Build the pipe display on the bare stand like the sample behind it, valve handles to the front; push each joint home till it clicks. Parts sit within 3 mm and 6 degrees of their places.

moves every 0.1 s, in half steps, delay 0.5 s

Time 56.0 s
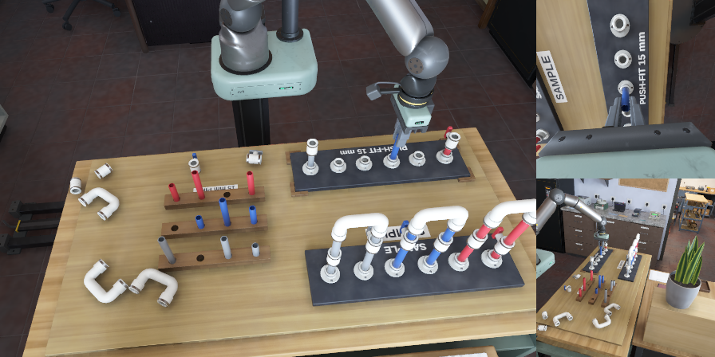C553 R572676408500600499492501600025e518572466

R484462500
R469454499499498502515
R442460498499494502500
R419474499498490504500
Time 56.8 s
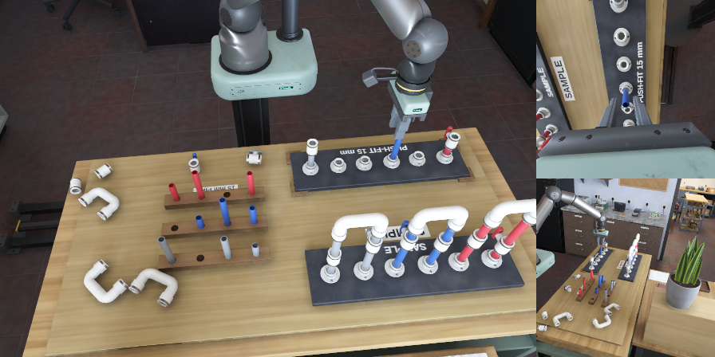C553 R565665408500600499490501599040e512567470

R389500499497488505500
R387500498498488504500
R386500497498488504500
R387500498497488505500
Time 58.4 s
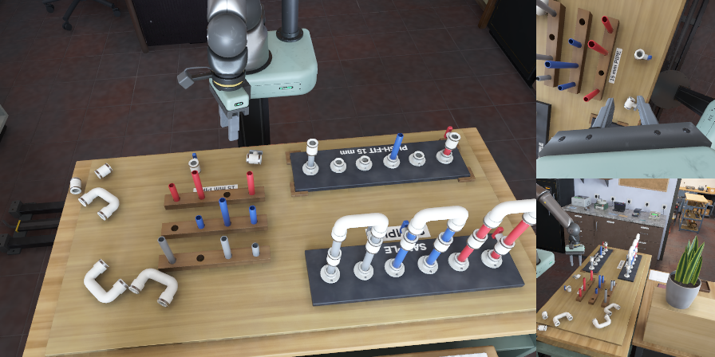C553 R467664408490599490455504589040e479554488

R387498498497488505500
R387500498497488505500
R387502498499490506500
R391506499499490506500
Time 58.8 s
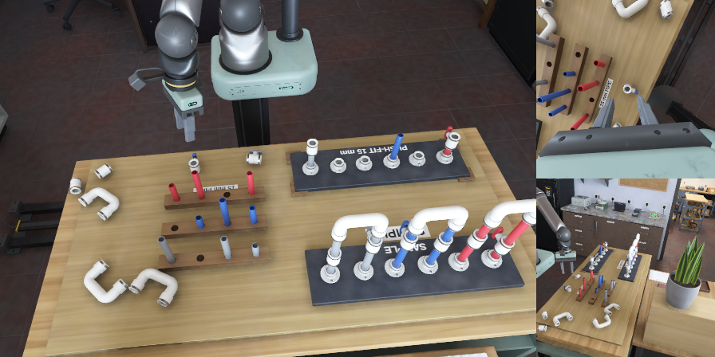C553 R442664408488599488447504585040e474555485

R399520497499488506500
R410538498499488506500
R424562497499488506500
R439576499497490505500
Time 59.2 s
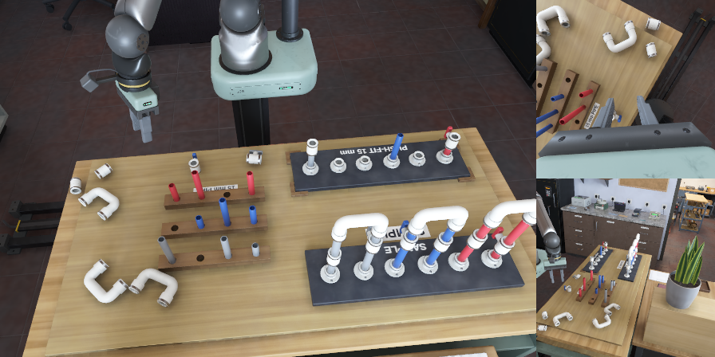C553 R417664407486598485440503580040e468557479

R455576498498492504500
R467564498498494504500
R480544498
R493524501499498502500
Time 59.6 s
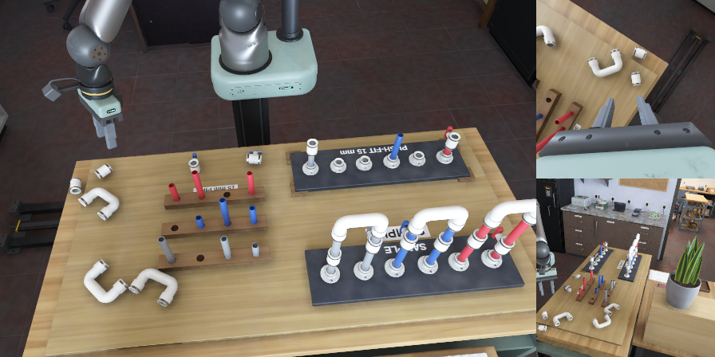C553 R397672407483597483433501574040e458562470

R498508499
R500502500
hold
hold
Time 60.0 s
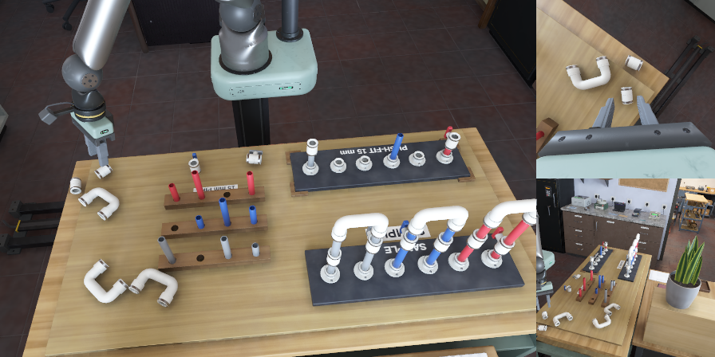C553 R389686407482597481429500571040e449568463

hold
R500510500
R498522499501500498500
R499536497
R499542497
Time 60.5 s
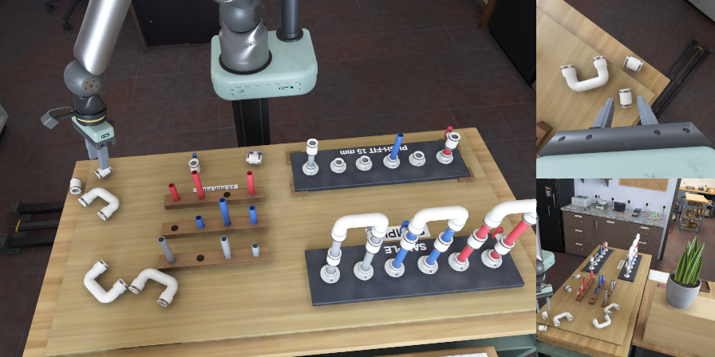C553 R389687407481596481429500570040e449569463

R499534497
R498522499
R500512500
R500504500
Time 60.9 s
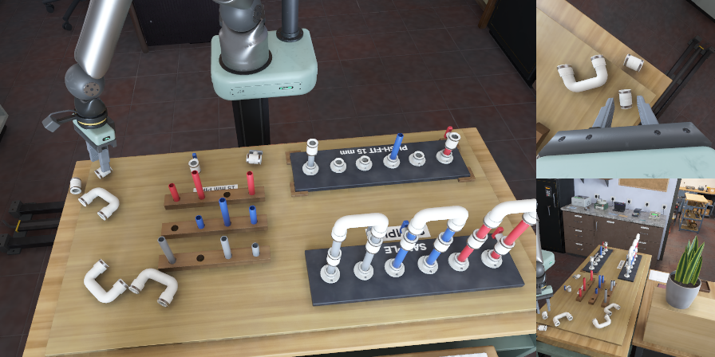C553 R389692407482597482429500570040e447571460

hold
R500498500500500500460
hold
R500500500
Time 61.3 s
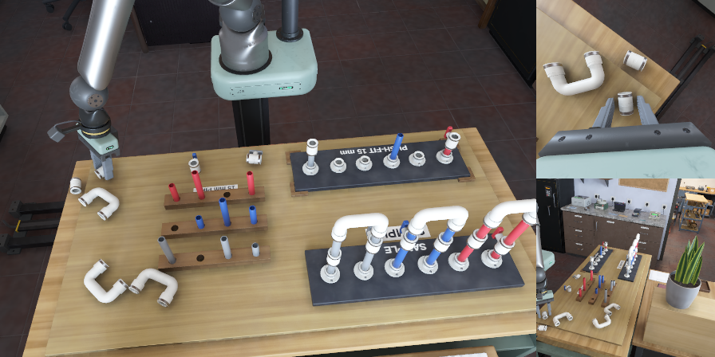C553 R388697407482597482429500570040e444573458

hold
hold
hold
R500488500
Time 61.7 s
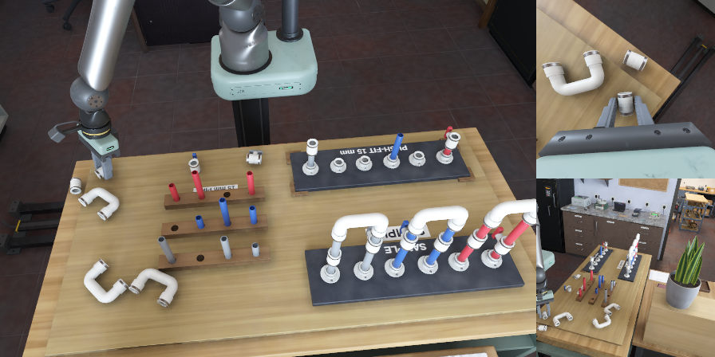C553 R388697407482597482429500570023e444573458

R504474500
R513450501498502495500
R525430500500506488500
R541414500499510481500
R556408498497512476500
R565412502497512473500
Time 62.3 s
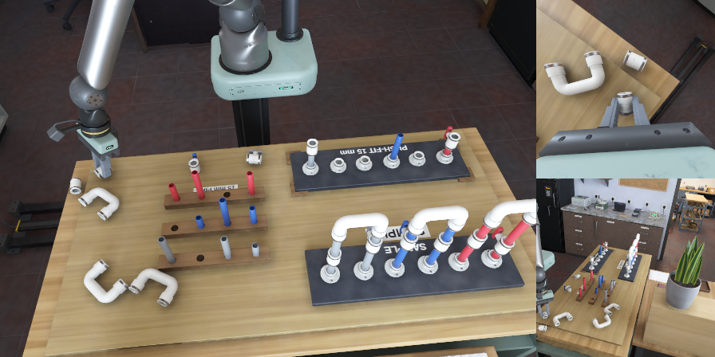C553 R389695407482597482429500570023e445573458

R574424502497512471500
R589446501497514471500
R600466500500514470500
R611484501500514470500
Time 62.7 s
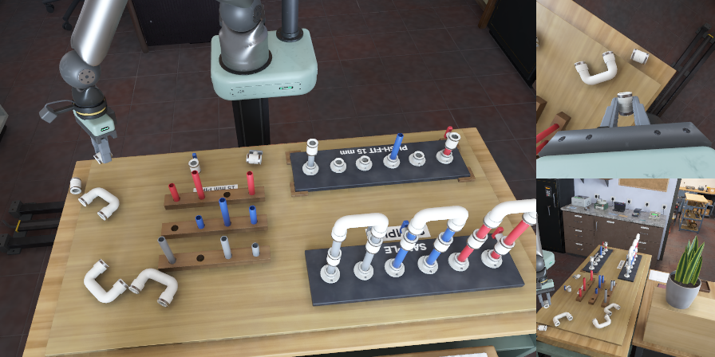C553 R397677406493598481434510575023e452564469

R615494502500514470500
R620498502502512471500
R620498502502512471500
R618498501503512470500
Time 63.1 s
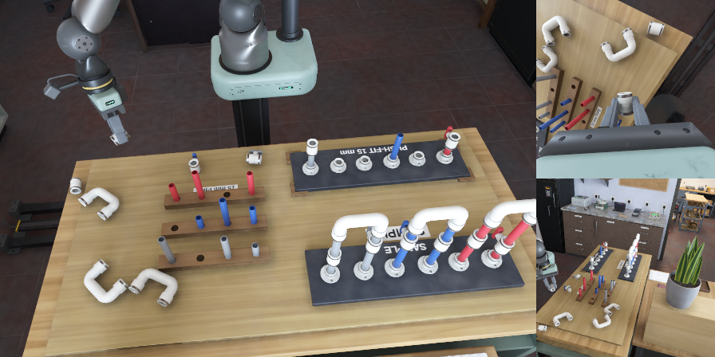C553 R416664406512597478446525581023e459559478

R617498503505512471500
R618498501505512471500
R617496503505512471500
R615496502506512472500
